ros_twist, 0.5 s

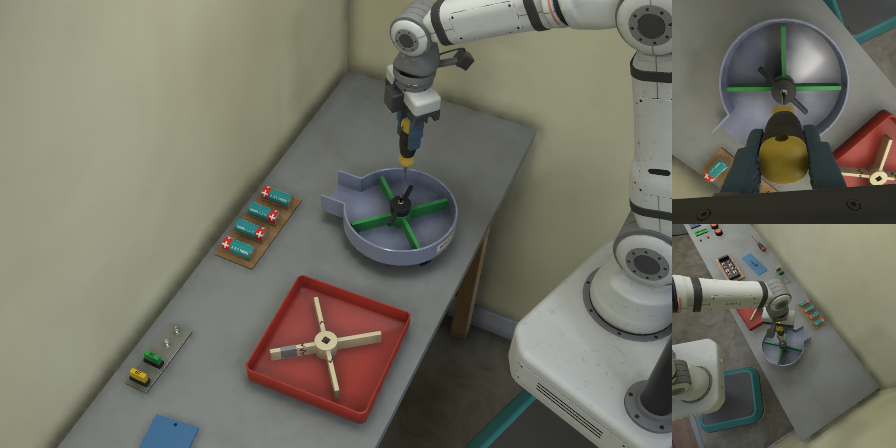R 489 109 262, 0 0 -100, -93 36 0, 31. Base. Camera -209 954 1268, 48 -46 -75, -69 -72 0

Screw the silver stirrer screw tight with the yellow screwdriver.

twist: {linear: {x: -0.001, y: 0.002, z: 0.000}, angular: {x: 0.00, y: -0.01, z: -0.29}}
gripper: {position: 0.001}
cmd_vel: {linear: {x: 0.000, y: 0.000}, angular: {z: 0.000}}
